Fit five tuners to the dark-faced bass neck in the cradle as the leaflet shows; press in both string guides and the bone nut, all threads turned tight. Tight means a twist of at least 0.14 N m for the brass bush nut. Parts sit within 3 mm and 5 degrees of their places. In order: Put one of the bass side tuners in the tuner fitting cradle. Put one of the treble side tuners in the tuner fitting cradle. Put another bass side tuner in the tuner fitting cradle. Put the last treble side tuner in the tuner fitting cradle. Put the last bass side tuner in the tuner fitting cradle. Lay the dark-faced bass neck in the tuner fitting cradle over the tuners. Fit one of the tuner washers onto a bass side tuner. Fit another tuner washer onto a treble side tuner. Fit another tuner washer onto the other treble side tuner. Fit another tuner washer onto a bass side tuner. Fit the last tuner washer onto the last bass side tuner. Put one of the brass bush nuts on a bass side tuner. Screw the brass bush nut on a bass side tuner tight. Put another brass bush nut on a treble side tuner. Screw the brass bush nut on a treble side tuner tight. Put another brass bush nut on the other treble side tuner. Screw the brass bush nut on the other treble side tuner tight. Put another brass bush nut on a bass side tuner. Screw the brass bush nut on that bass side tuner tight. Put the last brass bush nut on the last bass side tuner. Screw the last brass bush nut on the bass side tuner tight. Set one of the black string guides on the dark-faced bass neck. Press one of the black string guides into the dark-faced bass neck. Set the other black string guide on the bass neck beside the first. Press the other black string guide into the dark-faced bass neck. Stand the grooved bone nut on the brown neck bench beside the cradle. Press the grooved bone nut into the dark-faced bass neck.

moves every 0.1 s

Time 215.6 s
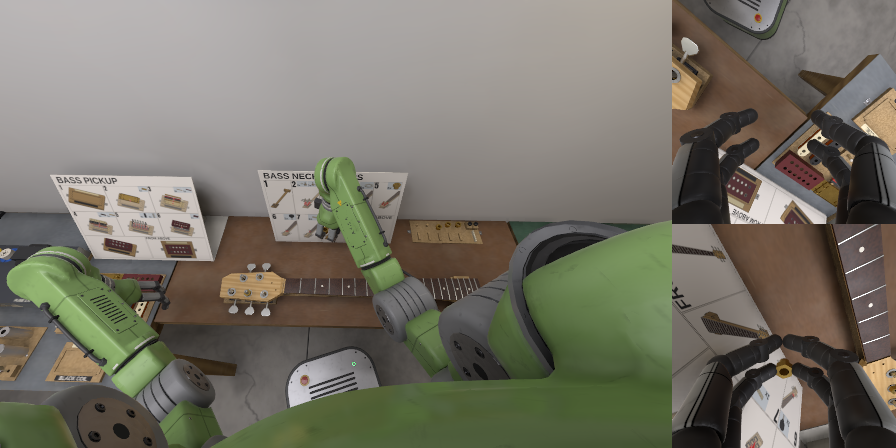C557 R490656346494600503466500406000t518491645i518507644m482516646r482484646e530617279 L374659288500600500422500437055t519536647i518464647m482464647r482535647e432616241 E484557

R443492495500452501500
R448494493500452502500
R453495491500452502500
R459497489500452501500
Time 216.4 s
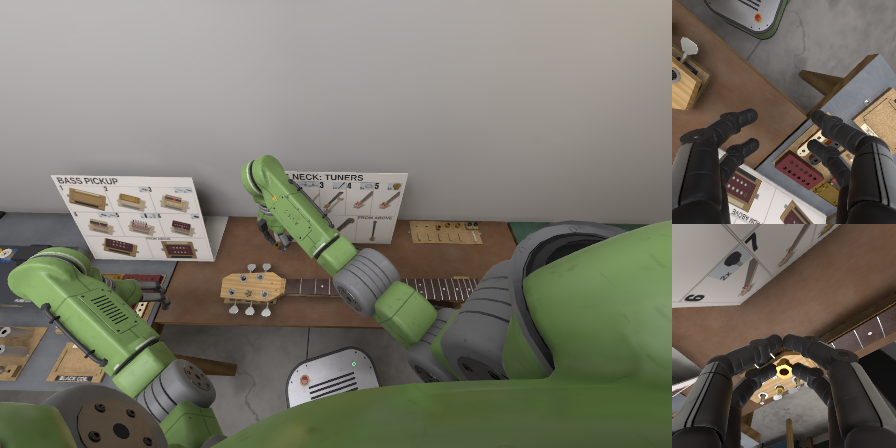C557 R456654338497600493582499443000t518491645i518507644m482516646r482484646e511604288 L374659288500600500422500437055t519536647i518464647m482464647r482535647e432616241 E484557

R471502484500453501500
R471502484500453501500
R471502484500453501500
R471501485500453501500
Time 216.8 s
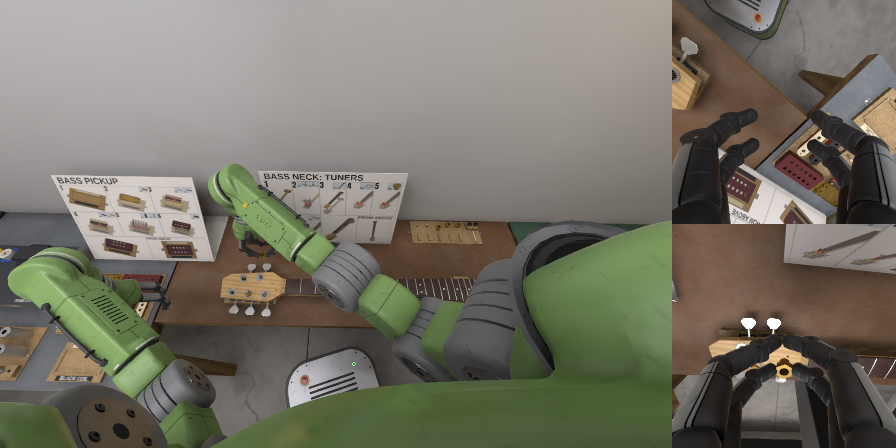C557 R442656331503600492598499518000t518491645i518507644m482516646r482484646e502599288 L374659288500600500422500437055t519536647i518464647m482464647r482535647e432616241 E484557

R471501485500453501500
R472502484500453501500
R472502484500453501500e478496497
R472502484500453501500e477499497 Le500497500
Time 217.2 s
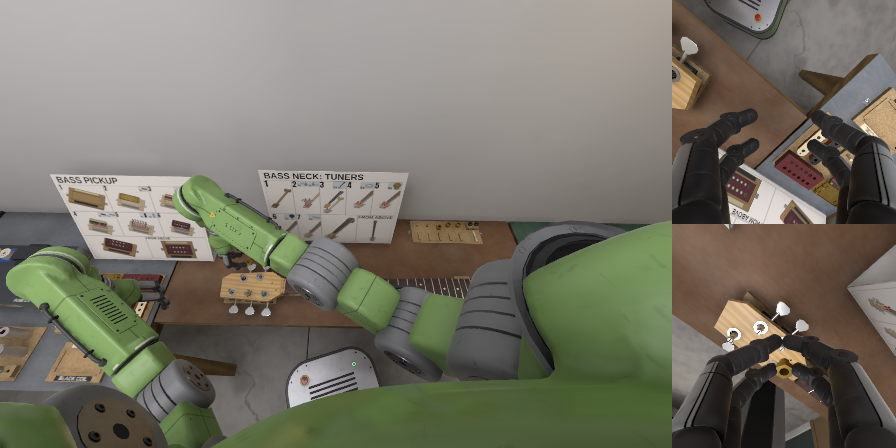C557 R429656325507600495564499577000t518491645i518507644m482515646r482484646e492593288 L374658288500600500422500437055t519536647i518464647m482464647r482535647e432615241 E484557

R472503484500454501500e478498496
R475509486500459501500
R480519488500466501500
R489523493500480501500
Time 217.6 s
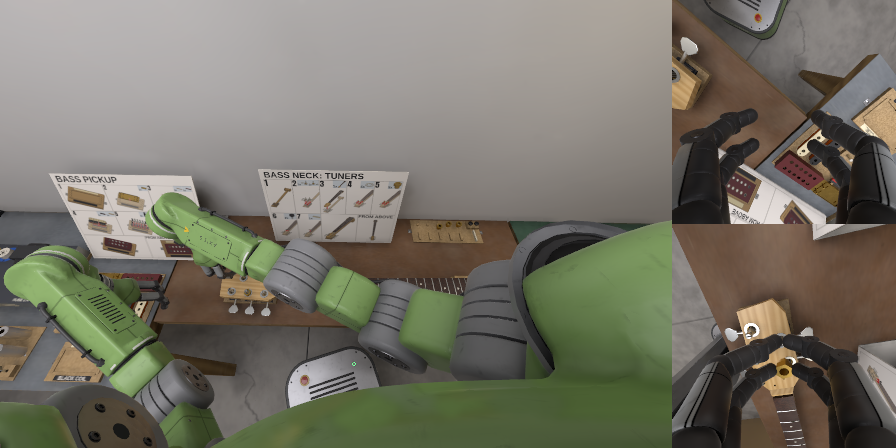C557 R419661319509600499514500599000t518491645i518507644m482515646r482484646e484592286 L374657288500600500422500437055t519536647i518464647m482464647r482535647e433614241 E484557

R498524497500493501500
R502515499e501512500 Le499499501
R502504500500500501500
R502499500500500501500
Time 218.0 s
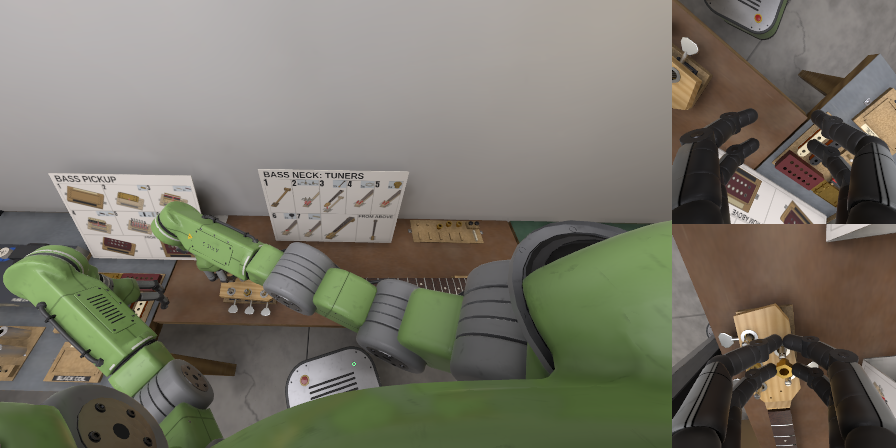C557 R419666319508600499511500599000t518491645i518507644m482515646r482484646e483595286 L374657288500600500422500437055t519536647i518464647m482464647r482535647e433613241 E484557

hold
hold
hold
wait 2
R502502498
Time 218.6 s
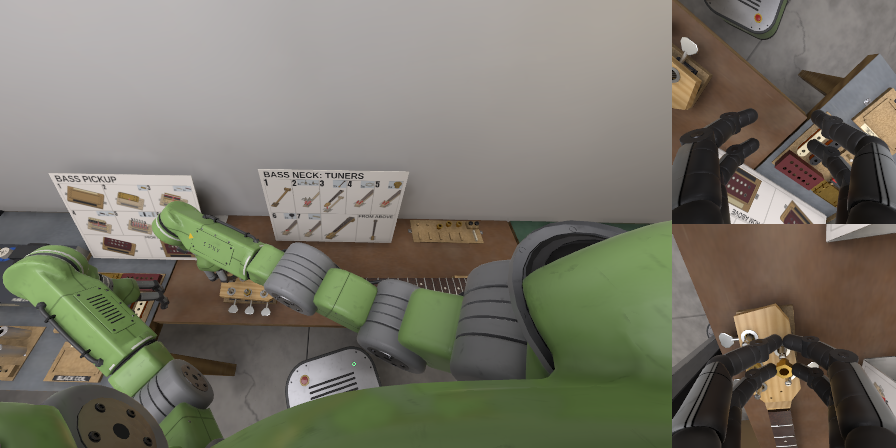C557 R419666319508600499511500599000t518491645i518507644m482515646r482484646e483595286 L374657288500600500422500437055t519536647i518464647m482464647r482535647e433613241 E484557

R503505497
R503505497
R502504499
R501503500
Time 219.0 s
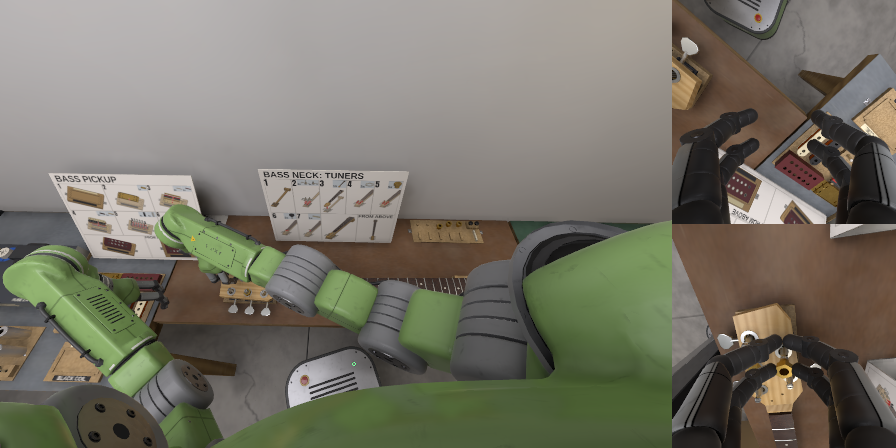C557 R419668319508600499511500599000t518491645i518507644m482515646r482484646e483596285 L374657288500600500422500437055t519536647i518464647m482464647r482535647e433613241 E484557

R501502500
hold
R501500498
hold
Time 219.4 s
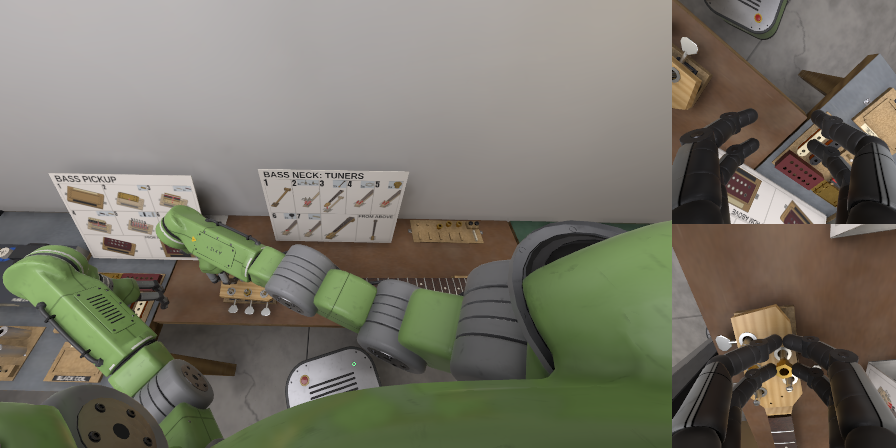C557 R419669319508600499511500599000t518491645i518507644m482516646r482484646e483597286 L374657288500600500422500437055t519536647i518464647m482464647r482535647e433613241 E484557

R502501498
R502504499
R502507500
R502509500
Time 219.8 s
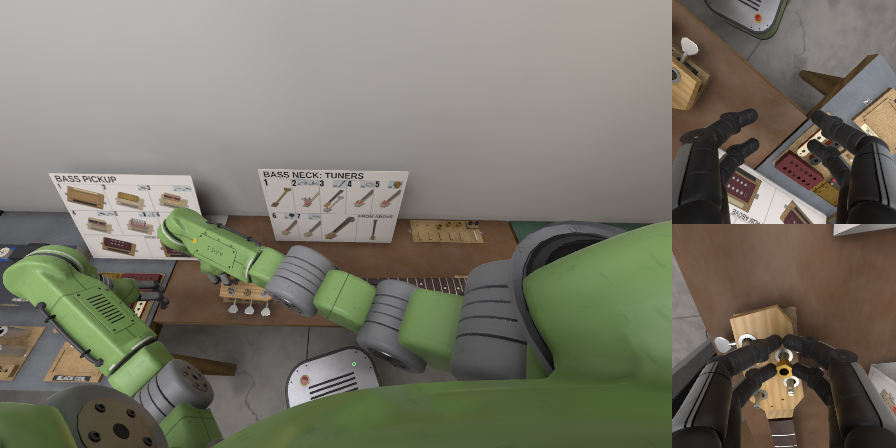C557 R419671319508600499511500599000t518491645i518507644m482516646r482484646e483597286 L374657288500600500422500437055t519536647i518464647m482464647r482535647e433613241 E484557

R502509499
R501506499
R501503499
R501501499
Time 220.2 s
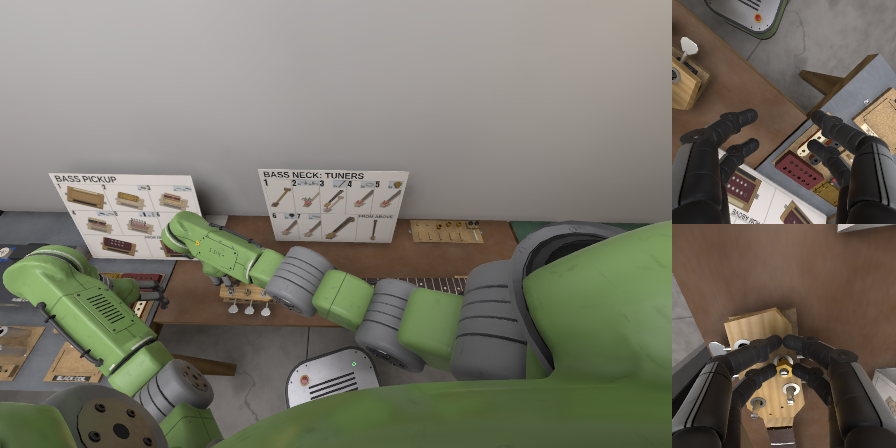C557 R419674319508600499511500599000t518491645i518507644m482516646r482484646e483598286 L374657288500600500422500437055t519536647i518464647m482464647r482535647e433613241 E484557

hold
R502501498
hold
R502501499
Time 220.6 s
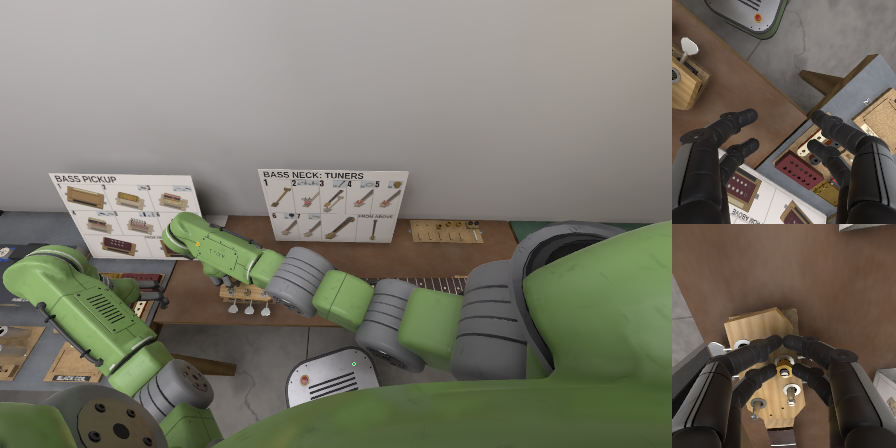C557 R419675318508600499511500599000t518491645i518507644m482516646r482485646e483599286 L374657288500600500422500437055t519536647i518464647m482464647r482535647e432613241 E484557

R502500500
R502501500
R501502500500504500500
R502501504500523500500
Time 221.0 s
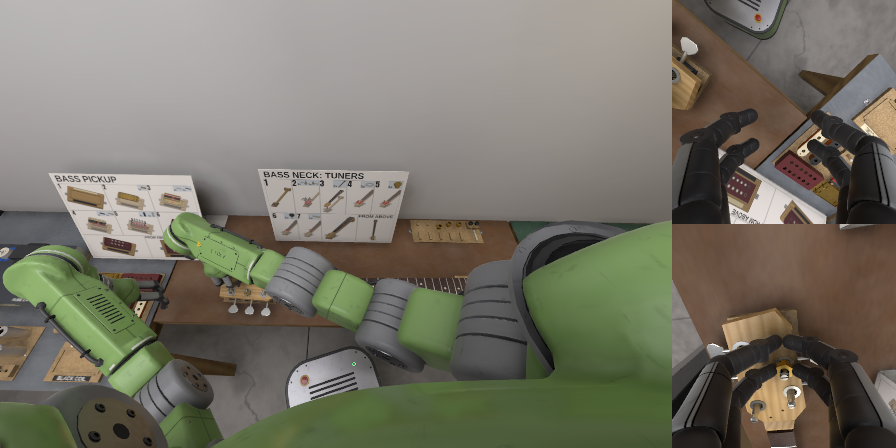C557 R419676319508600499513500599000t518491645i518507644m482516646r482485646e482599286 L374657288500600500422500437055t519536647i518464647m482464647r482535647e433613241 E484557

R504500507500544501500
R506500508501554501500
R507500507500556500500
R508500505500556500500
